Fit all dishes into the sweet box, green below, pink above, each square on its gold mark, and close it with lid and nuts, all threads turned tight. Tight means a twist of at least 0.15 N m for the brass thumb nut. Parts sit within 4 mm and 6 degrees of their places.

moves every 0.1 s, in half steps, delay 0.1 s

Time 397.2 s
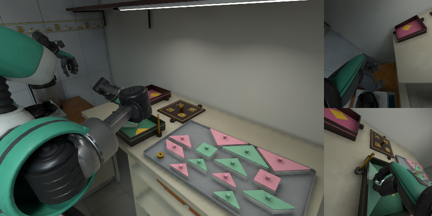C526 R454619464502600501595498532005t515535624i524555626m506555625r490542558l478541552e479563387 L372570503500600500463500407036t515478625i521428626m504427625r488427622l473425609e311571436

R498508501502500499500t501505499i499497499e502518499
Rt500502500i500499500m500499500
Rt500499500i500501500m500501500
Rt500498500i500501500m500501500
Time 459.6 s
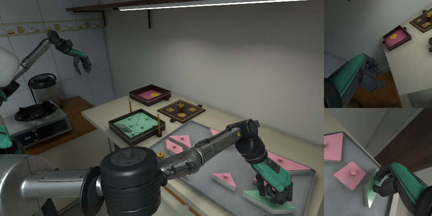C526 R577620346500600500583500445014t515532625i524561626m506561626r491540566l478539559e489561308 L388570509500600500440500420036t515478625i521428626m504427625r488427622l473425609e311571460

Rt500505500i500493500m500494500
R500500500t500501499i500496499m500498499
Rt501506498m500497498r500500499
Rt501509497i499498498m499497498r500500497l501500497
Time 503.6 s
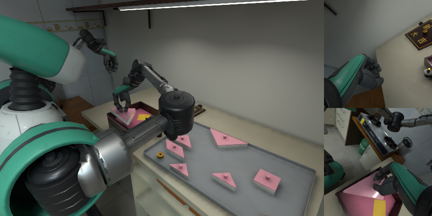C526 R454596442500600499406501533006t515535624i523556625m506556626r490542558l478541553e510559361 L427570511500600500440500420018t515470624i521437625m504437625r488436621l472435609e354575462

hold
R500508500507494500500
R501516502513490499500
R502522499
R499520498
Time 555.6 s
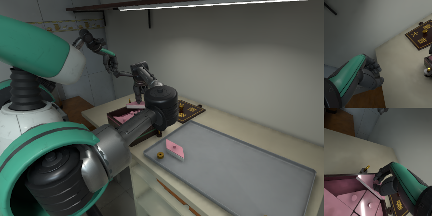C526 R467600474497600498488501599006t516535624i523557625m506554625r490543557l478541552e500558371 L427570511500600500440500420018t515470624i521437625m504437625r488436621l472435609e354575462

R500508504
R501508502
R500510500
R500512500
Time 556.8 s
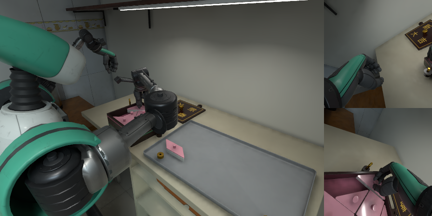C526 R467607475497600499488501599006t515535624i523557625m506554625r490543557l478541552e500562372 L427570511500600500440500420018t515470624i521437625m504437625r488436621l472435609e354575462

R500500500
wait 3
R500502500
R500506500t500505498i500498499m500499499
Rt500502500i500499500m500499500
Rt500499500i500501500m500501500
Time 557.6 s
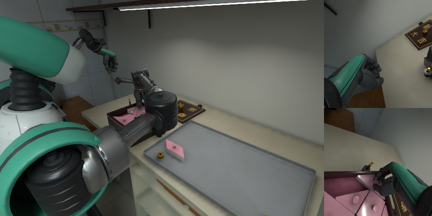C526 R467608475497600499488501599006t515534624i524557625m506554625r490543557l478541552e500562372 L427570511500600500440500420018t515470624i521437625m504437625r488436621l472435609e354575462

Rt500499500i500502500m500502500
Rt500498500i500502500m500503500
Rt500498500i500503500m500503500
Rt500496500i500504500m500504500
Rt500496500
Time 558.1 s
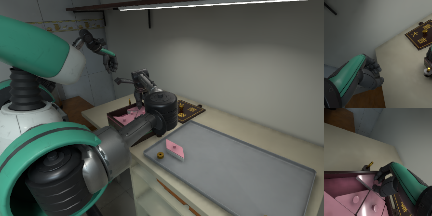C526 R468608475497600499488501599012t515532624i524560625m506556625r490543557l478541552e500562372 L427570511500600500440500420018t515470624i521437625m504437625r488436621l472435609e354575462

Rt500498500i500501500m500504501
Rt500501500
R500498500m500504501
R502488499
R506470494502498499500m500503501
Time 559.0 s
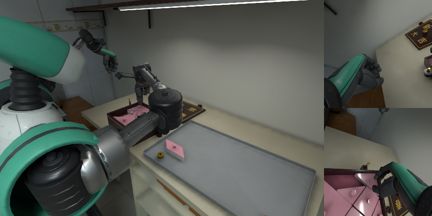C526 R471598471498600499483500598018t516530624i524563625m506562625r490542558l478541553e505558367 L427570511500600500440500420018t515470624i521437625m504437625r488436621l472435609e354575462

R575468387500458500500l501498503
R580488382500456500500r500500502l500500502e572524401
R580502379497456499500r500500502l500500502e558526401
R580508379497454499500r500500502l500500502e547530401
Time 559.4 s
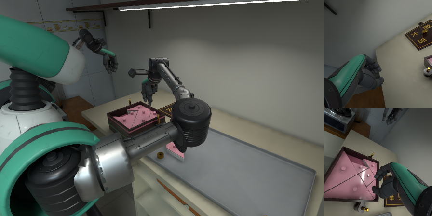C526 R485590448499600500457499590023t515528624i524566625m506566625r490540562l479539556e520560348 L427570511500600500440500420018t515470624i521437625m504437625r488436621l472435609e354575462

R580522379498454501500r500500502l501499502e537536405
R579542380500456500500r500500502l500500502e528540405
R575560390499458498500r500500502e518540411
R564572403497464499500e509536423
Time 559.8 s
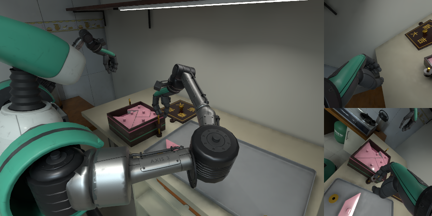C526 R501595423500600501431499572024t515528624i524566625m506566625r490540564l479539559e528567327 L427570511500600500440500420018t515470624i521437625m504437625r488436621l472435609e354575462

R546574427498472501500e505532444
R530564452498482501500
R515546478
R505528493
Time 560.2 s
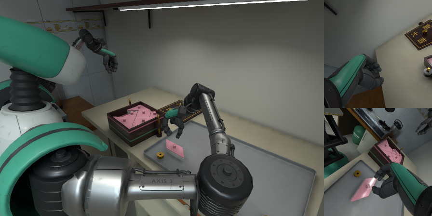C526 R511609407500600501418499557024t515528624i524566625m506566625r490540566l478539559e529574314 L427570511500600500440500420018t515470624i521437625m504437625r488436621l472435609e354575462

R499514498
R499504498500498500500
hold
hold
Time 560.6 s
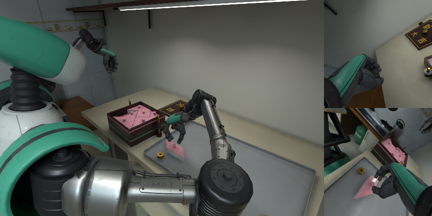C526 R512613406500600501417500556024t515528624i524566625m506566625r490540566l478539559e529576313 L427570511500600500440500420018t515470624i521437625m504437625r488436621l472435609e354575462

hold
R499506503499500498500
R499514503
R498524501
R500532500t500503500i500498500m500497500
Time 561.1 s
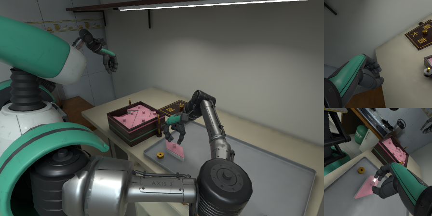C526 R512614407500600500417500555024t515528624i524566625m506566625r490540566l478539559e528576314 L427570511500600500440500420018t515470624i521437625m504437625r488436621l472435609e354575462

R499530498t500505500i500496500m500495500
R500520500m500495500
R500508500t499504500i500496500m500495500
Rt499504500i500496500m500495500
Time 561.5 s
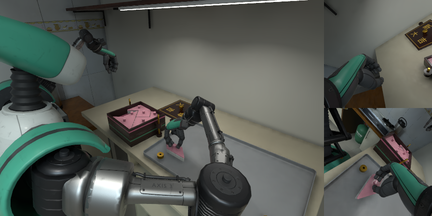C526 R512620407500600500417500555015t516532624i524562625m506561625r490540566l478539559e528578314 L427570511500600500440500420018t515470624i521437625m504437625r488436621l472435609e354575462

Rt500504500i500496500m500495500
Rt500504500i500496500m500495500
R500502500498500501500t500501500i500496500m500495500
Rt500502499i499500500m500499499
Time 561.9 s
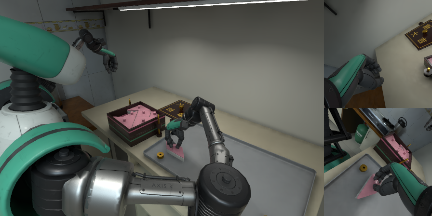C526 R512620407501600500417500555008t515534625i524558625m506556626r490540566l478539559e528578314 L427570511500600500440500420018t515470624i521437625m504437625r488436621l472435609e354575462

Rt501507498i499499499m500498498r500500499l501500499
Rt501510497i499498499m500498498r500500497l501500497
Rt501508498
R499500498r500500497l501500497
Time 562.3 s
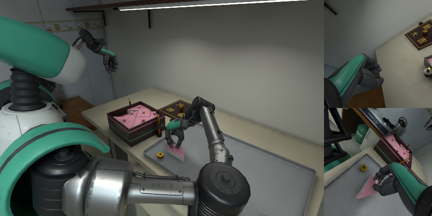C526 R512620407500600499417501555006t515536624i523558625m507555625r490540564l479539557e528578314 L427570511500600500440500420018t515470624i521437625m504437625r488436621l472435609e354575462

Ri500497499r500500497l500500498 L500496500
Rl500500498 L500482500
R500500500t500507498r499500497l500501498 L500470500
R500498500
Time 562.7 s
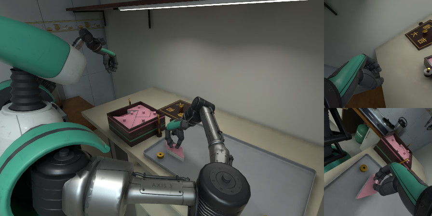C526 R511620407500600499417501555006t515536624i524558625m507555625r491540561l479539555e528578314 L427569511500600500441500420018t515470624i521437625m504437625r488436621l472435609e355575462

R500490500 L500498500503498501500
R500468500r500501499l500501499 L498518501
R500444500 L497524499500500500500
R500422500e503468505 L499518498
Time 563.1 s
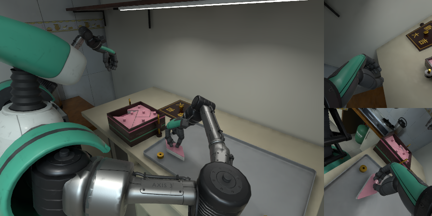C526 R512618407500600499417500555006t515536624i524558625m507556625r490540559l479540553e528578314 L427568511500600501441501419018t515470624i521437625m504437625r488436621l472435609e356575462

R498410501r500501499l500500499e502462508
R497404502500502500500e503462512
R492406507500506500500e501466518
R475416521500520500500e500466516
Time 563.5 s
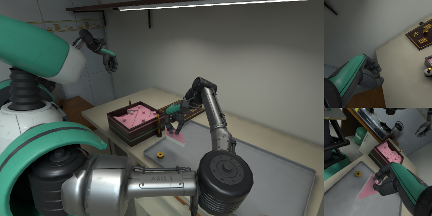C526 R511600407500600500417500556006t515536624i524558625m507556625r490542558l478541552e529571316 L427570511500600500441500419018t515470624i521437625m504437625r488436621l472435609e354575462

R453430539500536500500
R427456558500554500500
R408478576500570500500
R395492586502580499500e488460555
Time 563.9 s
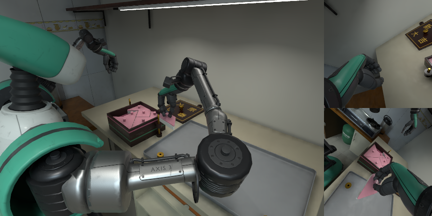C526 R503586415500600499433501574006t515536624i524558625m507555625r490542557l478541552e529564321 L427570511500600500441500419018t515470624i521437625m504437625r488436621l472435609e354575462

R390498589502584499500e477444576
R388502590503584501500e461438596
R389508592504584500500
R389520592503586498500
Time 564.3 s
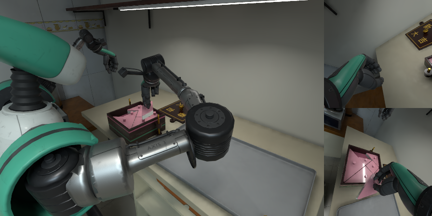C526 R481585434499600498486502599006t515536624i524558625m507556625r490542557l478541552e524553337 L427570511500600500441500419018t515470624i521437625m504437625r488436621l472435609e354575462

R391532591503586498500
R401540585503578498500e377474627
R415540572502566496500
R439530550501548497500 L499498498
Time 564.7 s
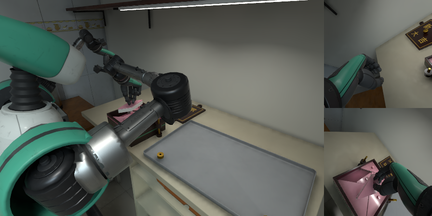C526 R457592455499600500549501587006t515536624i524558625m507556625r490542557l478541552e498545369 L427570511500600500441500419018t515470624i521437625m504437625r488436621l472435609e354575461

R461520529502530499500
R485508513502514499500
hold
hold
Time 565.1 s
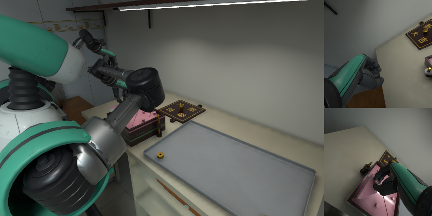C526 R450596461500600500564500577006t515536624i524558625m507556625r490542557l478541552e490546375 L427570511500600500441500419018t515470624i521437625m504437625r488436621l472435609e354575461

hold
hold
R500502500501502502500
R500506500502502503500
R500510500504502502500
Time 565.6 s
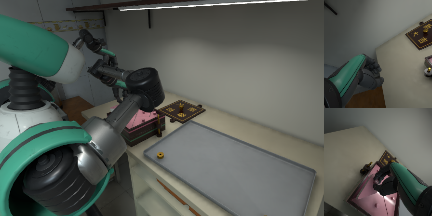C526 R450596461500600500565500576006t515536624i524558625m507556625r490542557l478541552e490546375 L427570511500600500441500419018t515470624i521437625m504437625r488436621l472435609e354575461

R500510500504502502500
R499510498
R500510500501502502500
R498510501
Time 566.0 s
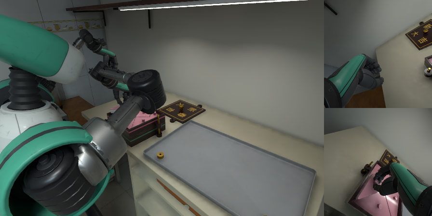C526 R450598461498600503566499575006t515536624i524558625m507556625r490542557l478541552e491548375 L427570511500600500441500419018t515470624i521437625m504437625r488436621l472435609e354575461

R497508502
R497508502
R497510502t501506498i499496498r500501500
R498510501e500516504
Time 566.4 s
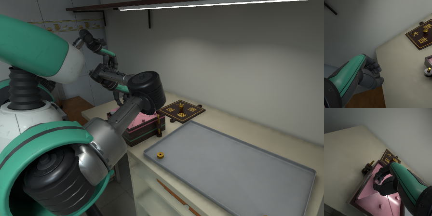C526 R450600461498600503566499575006t515536624i524558625m507556625r490542557l478541552e490549376 L427570511500600500441500419018t515470624i521437625m504437625r488436621l472435609e354575461

R498510501e501524506
R500510500
R500510500
R499510498
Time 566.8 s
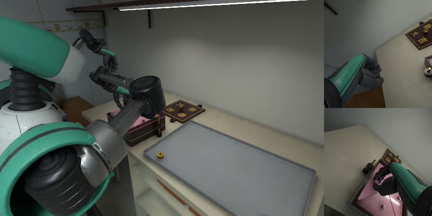C526 R449603462498600503566499575006t515536624i524557624m507555625r490543557l478541552e490553376 L427570511500600500441500419018t515470624i521437625m504437625r488436621l472435609e354575462

R497510499
R497510499
R497510499
R497510499
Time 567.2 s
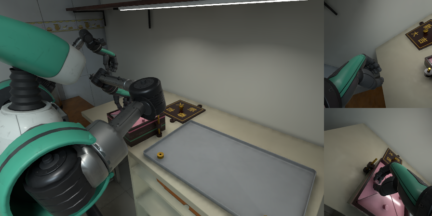C526 R449605462498600503566499575006t515536624i524557624m507555625r490543557l478541552e491554377 L427570511500600500441500419018t515470624i521437625m504437625r488436621l472435609e354575462

R497510499e501514502
R500508500e503514501
R500504500e501510502
hold
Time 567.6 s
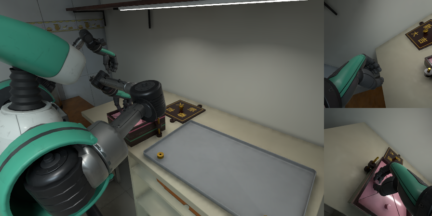C526 R449607461498600503566499575006t515536624i524557624m507555625r490543557l478541552e491556377 L427570511500600500441500419018t515470624i521437625m504437625r488436621l472435609e354575462

hold
hold
hold
R499502498
R499506498503502501500t502505499i500498500m500498500
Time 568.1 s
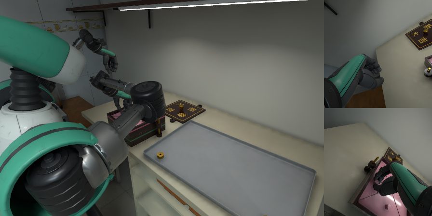C526 R449608462498600503566499575006t515536624i524557624m507555625r490543557l478541552e491556377 L427570511500600500441500419018t515470624i521437625m504437625r488436621l472435609e354575462

Rt501502500i500499500m500499500
Rt500499500i500500499m500501500
Rt500498500i500501500
Rt500497500i500502500m500502500
Rt500497500i500502500m500503500
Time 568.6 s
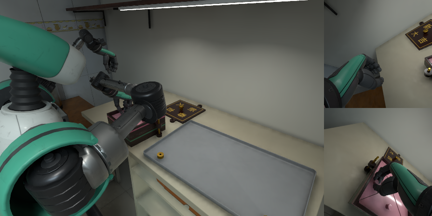C526 R449608461498600504567499574008t515535624i524559625m507556625r490543557l478541552e491557377 L427570511500600500441500419018t515470624i521437625m504437625r488436621l472435609e354575462

Rt500495500i500503500m500504500
Ri500501500m500504500
Rt500495501m500503500
Ri500499500
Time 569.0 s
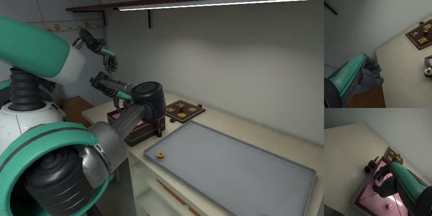C526 R449608461498600504567499574014t515532624i524561625m507560625r490543557l478541552e491557377 L427570511500600500441500419018t515470624i521437625m504437625r488436621l472435609e354575462

R500498500m500499500
R500486500m500499500
R500468500
R500440500t500501500i500501500m500502500r500499502l500500502
R500422500i500502500m500503500r500498504
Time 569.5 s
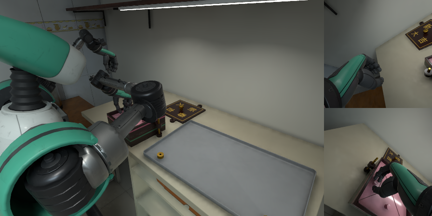C526 R449604462498600504567499574017t515529625i524561625m507560625r490543558l478541552e491554377 L427570511500600500441500419018t515470624i521437625m504437625r488436621l472435609e354575462

R500430500r500500504l501499505
R500454500r500500504l500499503
R500476500l500500503
Rm500500501r500500502l500500502e499492498
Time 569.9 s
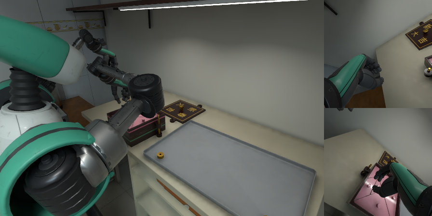C526 R449592462498600504567499574018t515530625i524562625m507563625r490542562l478540556e490551376 L427570511500600500441500419018t515470624i521437625m504437625r488436621l472435609e354575462

Ri500501501r500500502
hold
Rr500499501l501500501 B500501500
Rr500499501 B504508500
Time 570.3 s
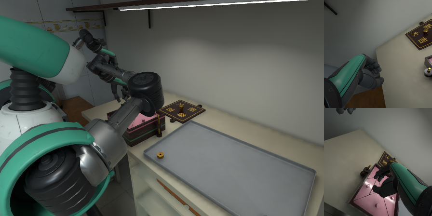C526 R449591462498600504567499574018t515530625i524564626m507563626r490541565l478540558e490550376 L427570511500600500441500419018t515470624i521437625m504437625r488436621l472435609e354575462

R500500500l500499501 B510521500
R499502505500500500500l500499501 B517535501
B521545501
B522548501
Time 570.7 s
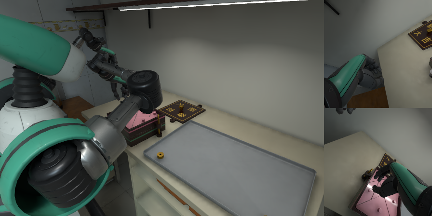C526 R447590469497600505567498574018t515530625i524564626m507563626r490540566l478539559e487550384 L424569518500600501441501419018t515470624i521437625m504437625r488436621l472435609e351575470

B520544500
B516534500
B509520500
hold
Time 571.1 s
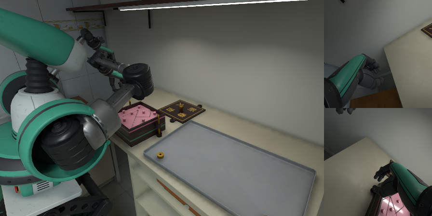C526 R439591490498600504567499575018t515530625i524564626m507563626r490540566l479539560e481550403 L417571539500600500441500419018t515470624i521437625m504437625r488436621l472435609e345575489

hold
hold
hold
hold
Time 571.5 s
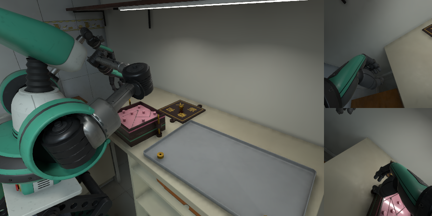C526 R439591490497600505567498575018t515530625i524564626m507563626r490540566l479539560e480550405 L417570539500600501441500419018t515470624i521437625m504437625r488436621l472435609e344575490

hold
hold
R501498497
hold
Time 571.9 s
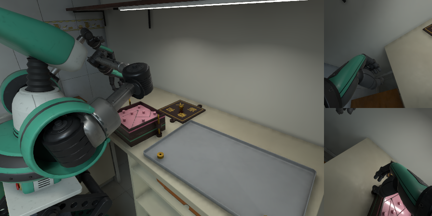C526 R439591491497600504567499575018t515530625i524564626m507563626r490540566l479539560e480550405 L416570540500600500441500419018t515470624i521437625m504437625r488436621l472435609e344575490

hold
R510492494500490500500e515486489 L500482500
R523482484500480500500t500498500i500502500m500502500e535474473 L500466500
R547482469500460500500t500497500i500503500m500503500e571484450 L502476499
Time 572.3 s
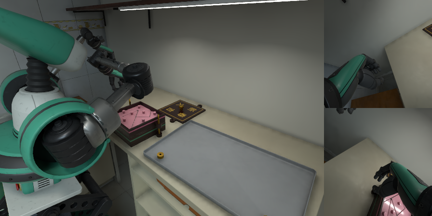C526 R439591490498600504565499576018t515530625i524564626m507563626r490540566l479539560e481549404 L416569540500600500441500419018t515470624i521437625m504437625r488436621l472435609e345575491

R566490458497442499500e596506431 L503502498
R583496448497426499500e610528411 L503520501
R593500442497416499500e609546396 L501524502
R598508437499412498500e594554390 L500514500
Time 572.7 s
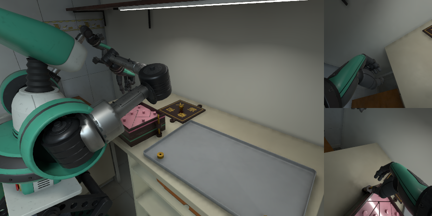C526 R452588482497600502531499595024t515527625i524566626m507566626r490540566l479539560e499549390 L417568540500600500441500419018t515470624i521437625m504437625r488436621l472435609e346575491

R598518434499410498500
R598532437499410498500 L499500498
R597540440500412500500
R589542446500420500500
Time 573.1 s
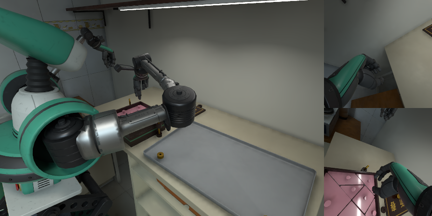C526 R472592468499600500468500595024t515527625i524567626m507566626r490540566l479539560e514561370 L417570540500600500441500419018t515470624i521437625m504437625r488436621l472435609e344575490

R578538451500430500500
R555530464499448498500
R534518478499468498500
R515508489498484501500
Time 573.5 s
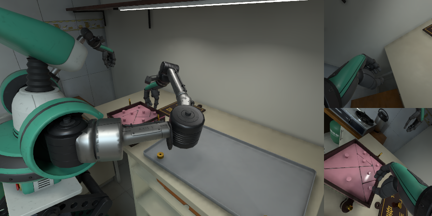C526 R487599458500600501427499568024t515527625i524567626m507566626r490540566l479539560e516571362 L417570540500600500441500419018t515470624i521437625m504437625r488436621l472435609e344575490

R504502495498494501500
hold
hold
R500500500
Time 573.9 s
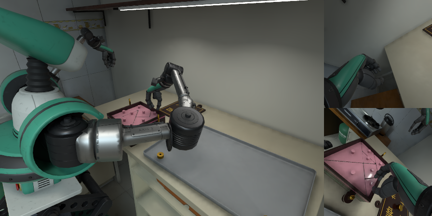C526 R489600456500600500422500563024t515527625i524567626m507566626r490540566l479539560e516572362 L417570540500600500441500419018t515470624i521437625m504437625r488436621l472435609e344575490

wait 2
R507490508500508500500
R515480519500518500500t500499500i500501500m500502500e500480504
R530474536500536500500t500494500i500506500m500506500
R542478552500552500500
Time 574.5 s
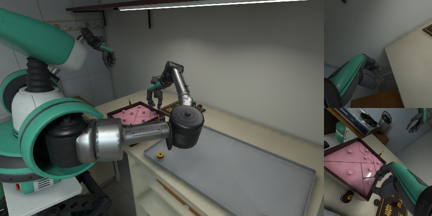C526 R491599458500600500426500567025t515527625i524567626m507567626r490540566l479539560e516570363 L417570540500600500441500419018t515470624i521437625m504437625r488436621l472435609e344575491

R555488568500568500500
R564502579499578498500
R569520583501582497500
R568534586501584497500e478484545
